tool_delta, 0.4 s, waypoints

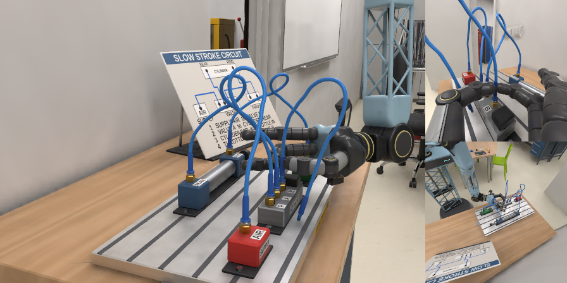R 122 216 715, -85 0 -52, -52 0 85, 0, tips 0 -14 158, 30 95 176, 0 10 161, -30 95 176. Base. Camera 319, 0 24 97, 100 0 0

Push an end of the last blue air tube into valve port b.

R486500500500500500499t500515490m500476483r500500500 B500500500
